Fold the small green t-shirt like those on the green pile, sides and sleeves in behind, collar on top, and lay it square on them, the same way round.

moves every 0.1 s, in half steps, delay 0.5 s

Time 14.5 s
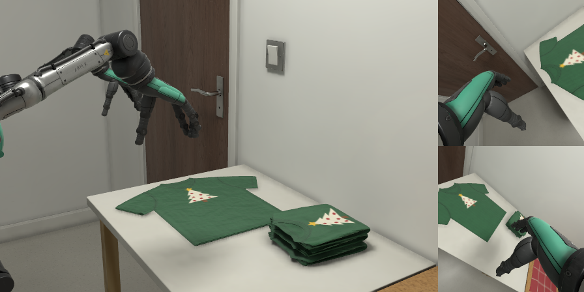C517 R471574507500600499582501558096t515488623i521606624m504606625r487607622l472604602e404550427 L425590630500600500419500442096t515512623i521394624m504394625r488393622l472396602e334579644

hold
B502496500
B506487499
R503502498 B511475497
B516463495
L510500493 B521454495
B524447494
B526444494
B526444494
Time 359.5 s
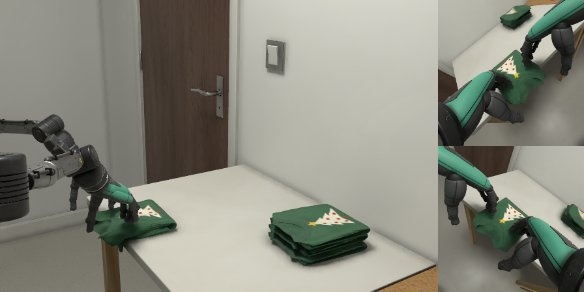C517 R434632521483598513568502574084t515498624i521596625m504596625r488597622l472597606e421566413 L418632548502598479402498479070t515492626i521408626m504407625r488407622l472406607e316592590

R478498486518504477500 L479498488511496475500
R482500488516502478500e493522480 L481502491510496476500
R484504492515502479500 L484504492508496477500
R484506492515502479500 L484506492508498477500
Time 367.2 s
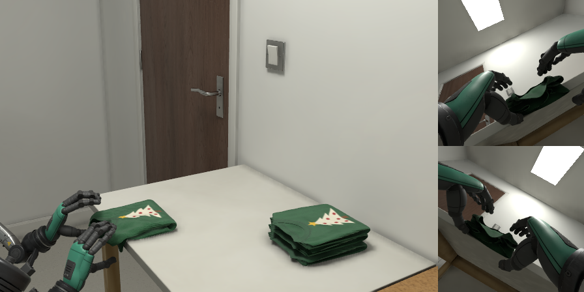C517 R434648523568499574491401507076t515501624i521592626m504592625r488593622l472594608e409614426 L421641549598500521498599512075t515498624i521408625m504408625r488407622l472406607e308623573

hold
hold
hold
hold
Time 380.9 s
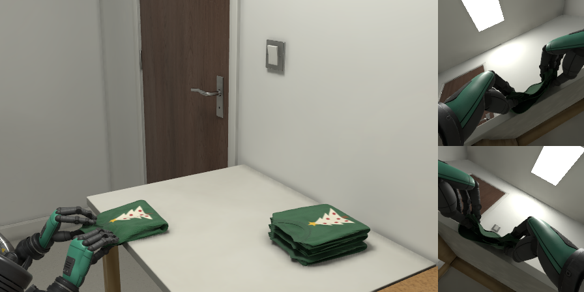C517 R433645523567499574491401507004t515533625i521553626m504551626r488550622l473556610e410613425 L417645547598500521498599512003t516463625i522446627m503445627r488453622l472451609e306625572

Rt505538481i498478490m501488493
hold
hold
Rt505538481m500487493
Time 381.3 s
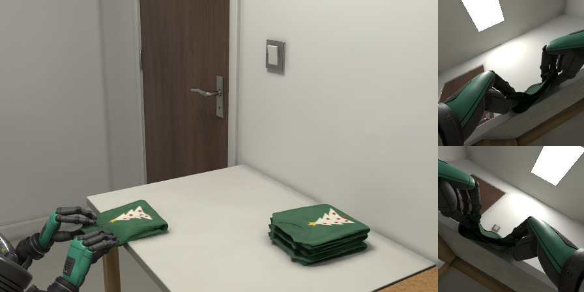C517 R433645523567499574491401507002t515534625i521552626m504550627r488547622l472550609e410613425 L417645547598500521498599512003t516463625i522446627m503445627r488453622l472451609e306625572

hold
Rm501486493
Rt505539481 Lt503467484i497520491m501511493r499497501l499497501
Lt501491496i499500499m501493499r498484503l496484503
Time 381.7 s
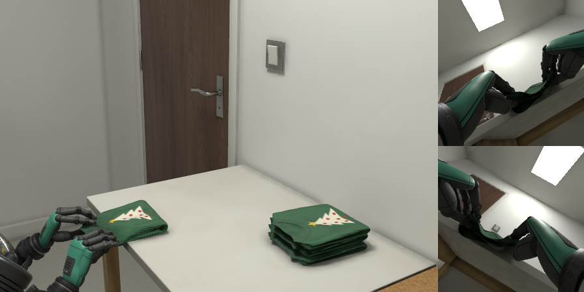C517 R433645523567499574491401507001t515535625i521550626m505551627r488547622l472549609e410613425 L417645547598500521498599512003t516463625i522446627m503445627r488453622l472451609e306625572

Lt499522501i500470501m501470500r498466502l498465501
L500498500t499536500i500463498m501468499r500460499l500463499
Ri498478489 Lt499539499i499467497r501475498
Lt500521498i499485497m500486497r502490498l501486496
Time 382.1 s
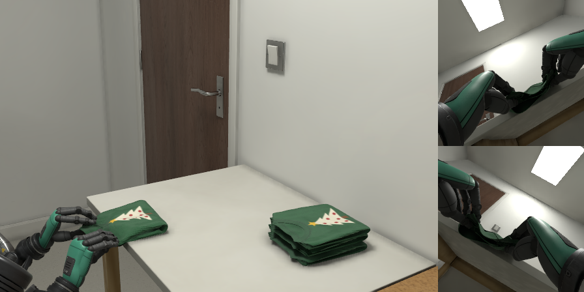C517 R433645523567499574491401507001t514535625i521551626m502550626r488547622l472549609e410613425 L417645547598500521498599512003t516463625i522446627m503445627r487453622l472451609e306625572

Lt500506499m500494499r501494498l503494498
Lr501495499
hold
hold
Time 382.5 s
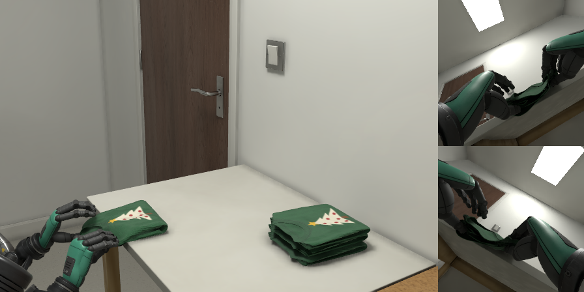C517 R433645523567499574491401507001t514535625i521550626m502550627r488547622l472549609e410613425 L417645547598500521498599512071t515497625i522409625m504412626r486412623l470411609e306625572

L499498498
L496498498
L492498496l500499500
L486498495
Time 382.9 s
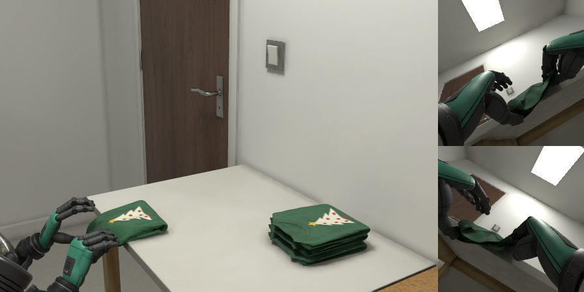C517 R433645523567499574491401507001t514535625i521551626m502550627r488547622l472549609e410613425 L417645547598500521498599512077t515499624i521407625m504408625r488407622l473406608e306625572

L484496495
L483496493
L484496492
L485498493
L488500494
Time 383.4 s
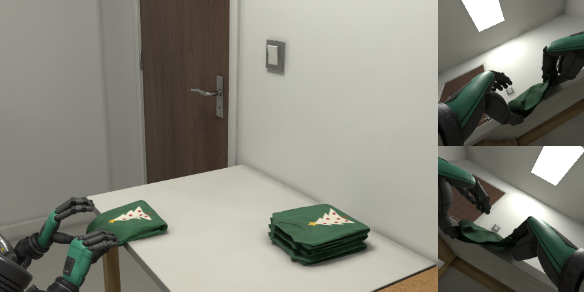C517 R434645523567499574491401507001t514535625i521551626m502550627r488547622l472549609e410613425 L416645546598500521497599512077t515499624i521407625m504408625r488407622l473407608e305625572

L489504495
L490508497
L493510497
L493512497
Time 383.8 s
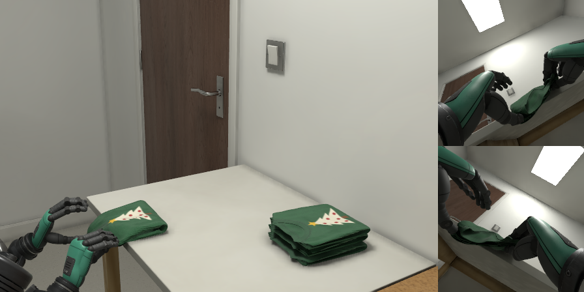C517 R433645523567499574491401507001t514535625i521551626m502550627r488547622l472549609e410613425 L413644545598500521498599512077t515499624i521407625m504408625r488407622l473407608e303625573

L494512499
L497512500
L503510500
L504510502
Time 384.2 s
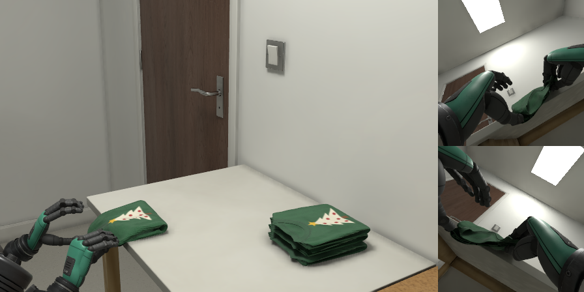C517 R433645523567499574491401507001t514535625i521551626m502550627r488547622l472549609e410613425 L410646544598500521497599512077t515499624i521407625m504408625r488407622l473407608e302625573

L508510504
L508508504
L509508506
L512506506
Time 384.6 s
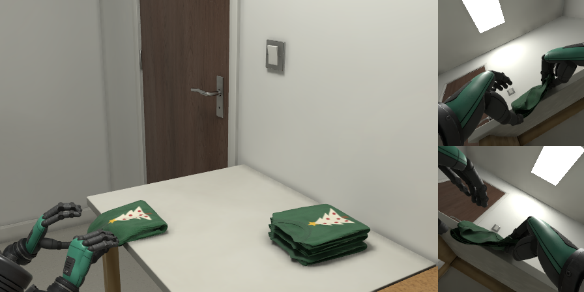C517 R433645523567499574491401507001t514535625i521551626m502550627r488547622l472549609e410613425 L410648544598500521498599512077t515499624i521407625m504408625r488407622l473407608e302626572

L513504508
L512502506
L512502506
L512502506
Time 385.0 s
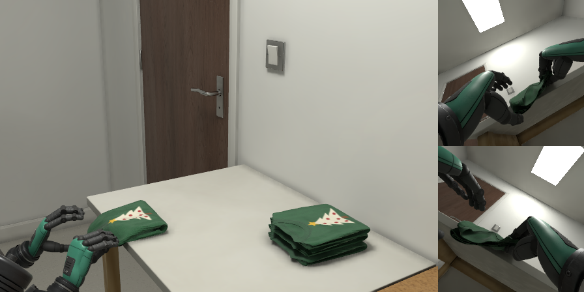C517 R433645523567499574491401507001t514535625i521551626m502550627r488547622l472549609e410613425 L411650545598500521498599512077t515499624i521407625m504408625r488407622l473407608e304627571

L512500506
L515500507
L515500507
L515500507
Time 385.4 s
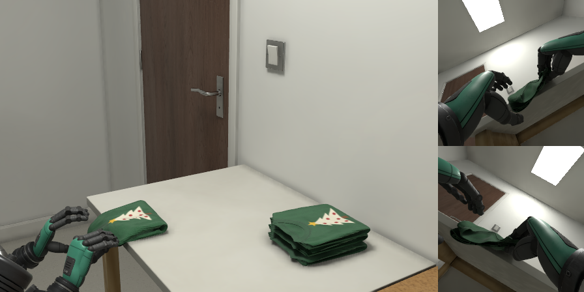C517 R434645523567499574491401507001t514535625i521551626m502550627r488547622l472549609e410613425 L414651546598500521498599512077t515499624i521407625m504408625r488407622l473407608e306627570

L516500508
L515498507
hold
L500500500
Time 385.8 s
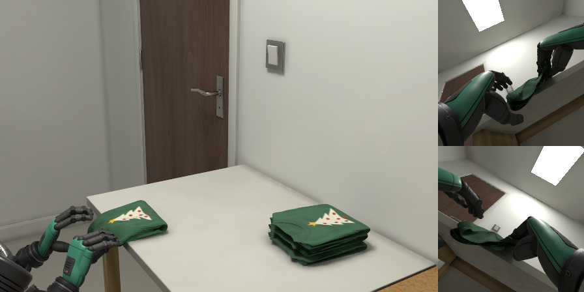C517 R433645523567499574491401507001t514535625i521551626m502550627r488547622l472549609e410613425 L417651548598500521498599512077t515499624i521407625m504408625r488407622l473407608e308627569

hold
hold
hold
hold
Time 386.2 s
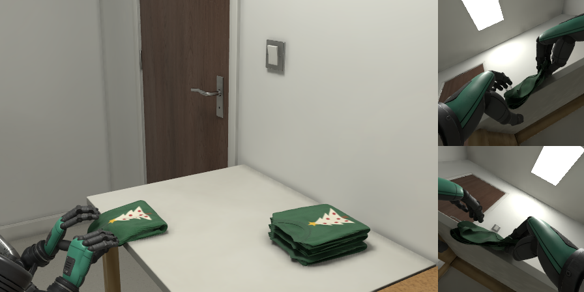C517 R434645523567499574491401507001t514535625i521551626m502550627r488547622l472549609e410613425 L420651549598500521498599512077t515499624i521407625m504408625r488407622l473407608e310627568

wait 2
L510498503
L519498506
L519496506
L516496505
L512496503
L508496501
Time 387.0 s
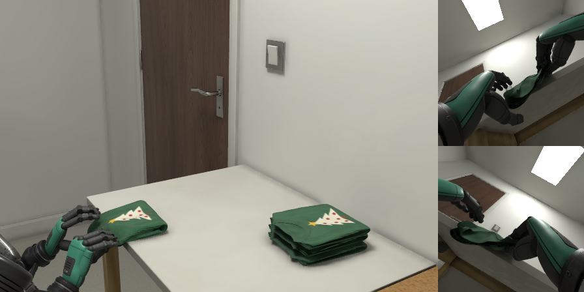C517 R433645523567499574491401507001t514535625i521551626m502550627r488547622l472549609e410613425 L420652549598500521498599512077t515499624i521407625m504408625r488407622l473407608e310627568

L503494500
L501492502
L500492500
L500490500
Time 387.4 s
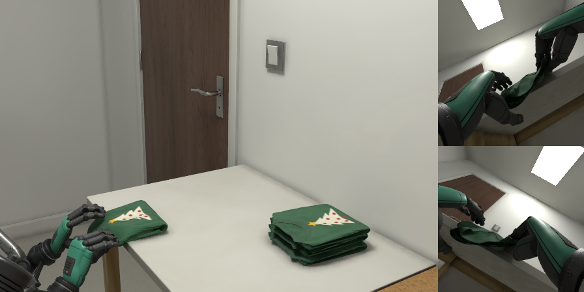C517 R433645523567499574491401507001t514535625i521551626m502550627r488547622l472549609e410613425 L424651551598500521498599512077t515499624i521407625m504408625r488407622l473407608e313627567

L500490500
L499492498
L496494498
L496496498
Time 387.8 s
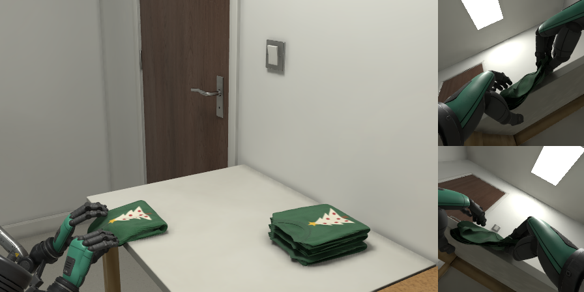C517 R433645523567499574491401507001t514535625i521551626m502550627r488547622l472549609e410613425 L425649551598500521498599512077t515499624i521407625m504408625r488407622l473407608e313627568

L492496496
L491496494e497494507
L488496494
L488496494
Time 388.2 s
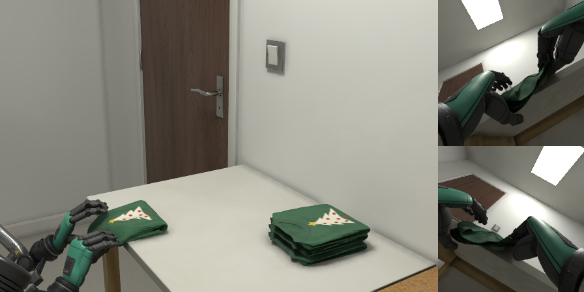C517 R434645523567499574491401507001t514535625i521551626m502550627r488547622l472549609e410613425 L425648551598500521498599512077t515499624i521407625m504408625r488407622l473407608e312626569

L491496494
L492494496
L491492494
L489492495
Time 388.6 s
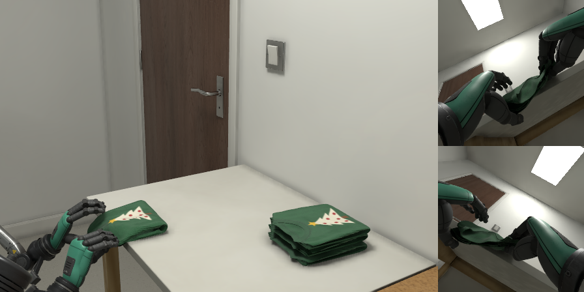C517 R434645523567499574491401507001t514535625i521551626m502550627r488547622l472549609e410613425 L423647550598500521497599512077t515499624i521407625m504408625r488407622l473407608e311626570

L492490496
L494490495
L493490497
L493490497
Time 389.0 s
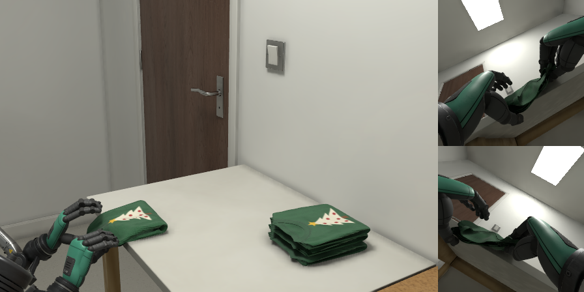C517 R433645523567499574491401507001t514535625i521551626m502550627r488547622l472549609e410613425 L421646549598500521497599512077t515499624i521407625m504408625r488407622l473407608e309625571

L495490496
L495488496
L496488498
L499490498
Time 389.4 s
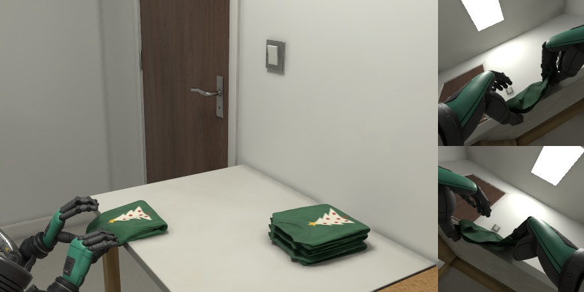C517 R433645523567499574491401507001t514535625i521551626m502550627r488547622l472549609e410613425 L419644548598500521497599512077t515499624i521407625m504408625r488407622l473407608e308625572

L500490500
L500490500
L500490500
L501490502
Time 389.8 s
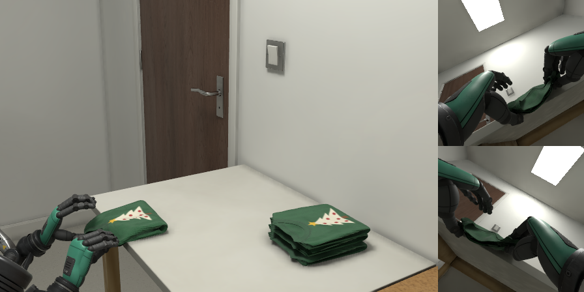C517 R433645523567499574491401507001t514535625i521551626m502550627r488547622l472549609e410613425 L418642547598500521497599512077t515499624i521407625m504408625r488407622l473407608e306624573

L502490503
L504492502
hold
hold
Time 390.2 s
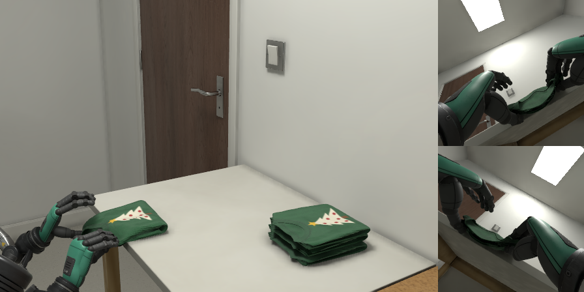C517 R433645523567499574491401507001t514535625i521551626m502550627r488547622l472549609e410613425 L418640547598500521497599512077t515499624i521407625m504408625r488407622l473407608e306623574

hold
hold
Lt500496500i500506500m500503500r500503500l500504501
Lt500494500i500507500m500505500r500504500l500505501
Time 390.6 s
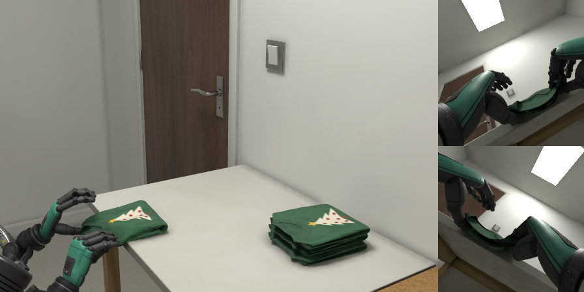C517 R433645523567499574491401507001t514535625i521551626m502550627r488547622l472549609e410613425 L419638547598500521498599512077t515499624i521407625m504408625r488407622l473407608e306623574

Lt500494500i500507500r500504500l499506501
Lt500494500i500507500m500505500r500505500l499501500
Lt500495500i500506500m500505500r500505500l499499499
Lt500495500i500506500m500505500r500505500l499497498
Lt500495500i500505500m500505500r500505500l499497498
Lt500495500i500505500m500505500r500505500l499497498
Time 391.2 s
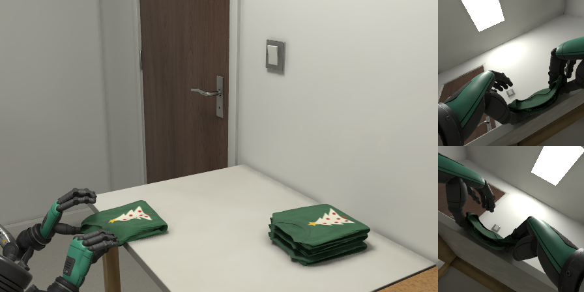C517 R433645523567499574491401507001t514535625i521551626m502550627r488547622l472549609e410613425 L419639547598500521498599512066t515494624i521414625m504412625r488411622l474415610e306623574

Lt500495500i500505500m500505500r500505500l499492498
Lt500496500m500505500r500505500
Lt500496500i500504500m500505500r500505500
Lt500496500i500504500m500505500r500505500
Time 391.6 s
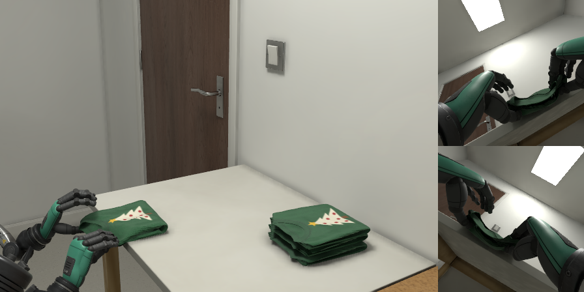C517 R433645523567499574491401507001t514535625i521551626m502550627r488547622l472549609e410613425 L419639547598500521498599512054t515489624i521421625m504418625r488417622l473418611e306623574

Lt500496500m500505500r500505500
Lt500496500i500503500m500505500r500505500
Lt500496500i500504500m500505500r500505500
Lt500496500m500505500r500505500
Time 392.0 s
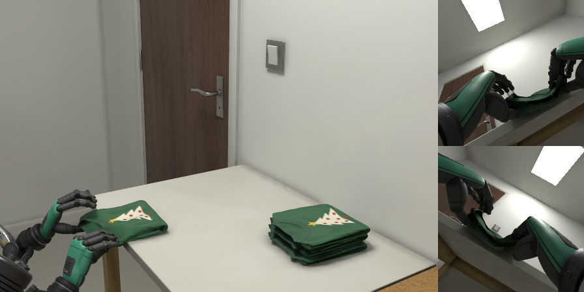C517 R433645523567499574491401507001t514535625i521551626m502550627r488547622l472549609e410613425 L419639547598500521498599512043t515484624i521426625m504424625r488423622l472410609e306623574

Lt500496500i500503500m500505500r500505500
Lt500496500i500503501m500505500r500506500
Lt499496500i500503501m500505500r500506500
Lt499496500i500504500m500506500r500506500
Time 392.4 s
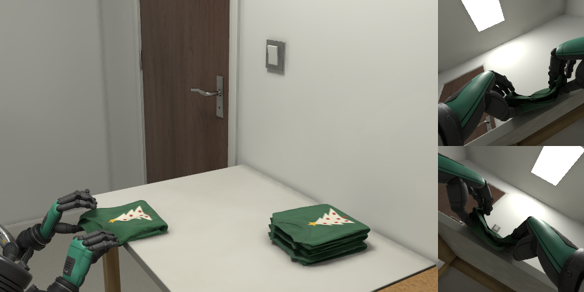C517 R433645523567499574491401507001t514535625i521551626m502550627r488547622l472549609e410613425 L419639547598500521498599512033t515479624i521431625m504431625r488430622l472410609e306623574

Lt500496500i500507500m500506500r500506500
Lt500496500i500506500m500506500r500506500
Lt500496500i500506500m500506500r500506500
Lt500496500i500507500m500506500r500506500
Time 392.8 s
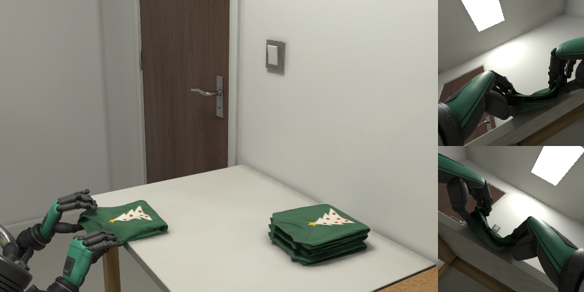C517 R433645523567499574491401507001t514535625i521551626m502550627r488547622l472549609e410613425 L419639547598500521498599512024t515475624i521435626m504437626r488437622l472410609e306623574

Lt500496500i500507500m500506500r500506500
Lt500495500i500507499m500506499r500506499
Lt500494499i500508498m500507499r500506499
Lt500492499
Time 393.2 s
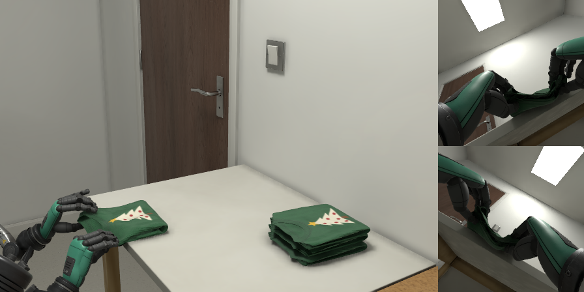C517 R433645523567499574491401507001t514535625i521551626m502550627r488547622l472549609e410613425 L419639547598500521498599512013t515470625i521442626m504444626r488444622l472410609e306623574

Lt501488497i499507498m501504498
Lt502473491i498514495m501507496l500501500
Lt504462483i497521491m501511494
Lt505461482i497521490m501512494l500502500
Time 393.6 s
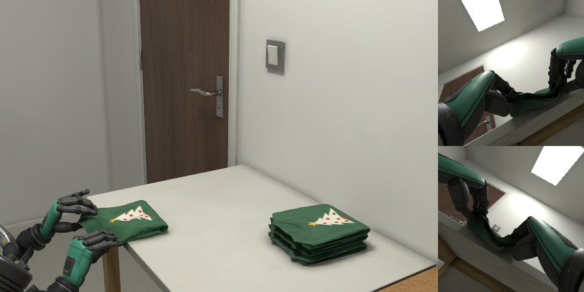C517 R433645523567499574491401507001t514535625i521551626m502550627r488547622l472549609e410613425 L419639547598500521498599512006t515470625i522448626m503450626r488452621l472410609e306623574

Lt505461482i496521490l500502501
Li497521490l500503501
Lt505461481m500512493
Ll501500500
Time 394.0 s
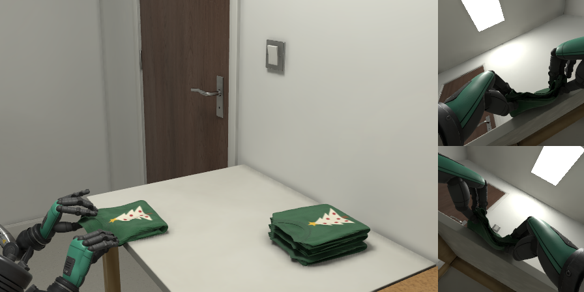C517 R433645523567499574491401507001t514535625i521551626m502550627r488547622l472549609e410613425 L419639547598500521498599512003t515469625i522450625m502451626r488453621l472411609e306623574

L500500500t504460481m500513493
L500502500
L500504500m503512494l500499500
L500506500m502512493
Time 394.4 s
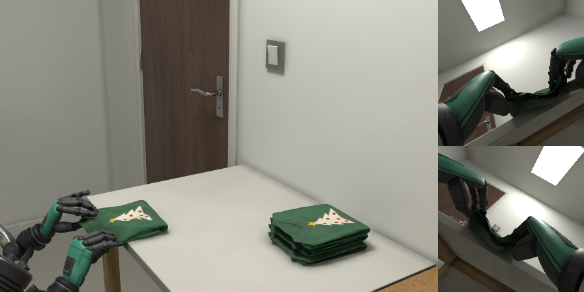C517 R433645523567499574491401507001t514535625i521551626m502550627r488547622l472549609e410613425 L419639547598500521498599512003t515468625i522450626m505451627r488453621l472414610e306623574

L500506500
L500506500
L500506500
L500506500
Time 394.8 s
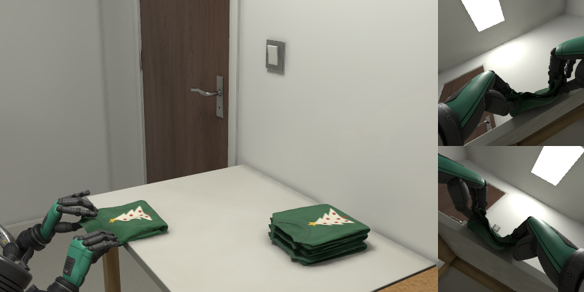C517 R433645523567499574491401507001t514535625i521551626m502550627r488547622l472549609e410613425 L419639547598500521498599512003t515468625i522450626m504451627r488454621l473412610e306623574

L500508500
L500508500
L500508500
L500508500
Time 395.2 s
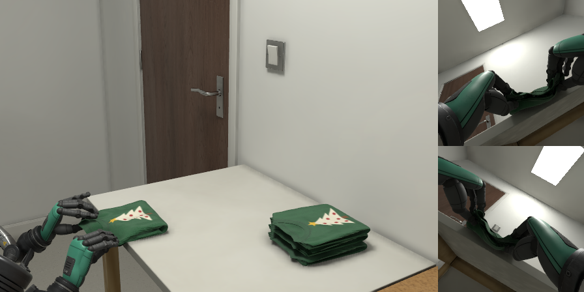C517 R433645523567499574491401507001t514535625i521551626m502550627r488547622l472549609e410613425 L419641548598500521498599512003t515468625i522450626m505451627r488454621l472412610e306624574

L500508500
L500508500
L500506500
L500506500
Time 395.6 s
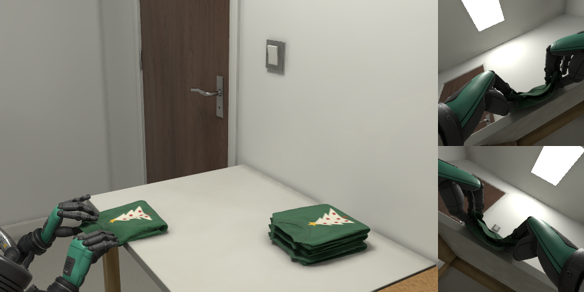C517 R433645523567499574491401507001t514535625i521551626m502550627r488547622l472549609e410613425 L419642548598500521498599512003t515468625i522450626m505451627r488454621l472412610e307624573

L500506500
L500504500
L500504500
hold
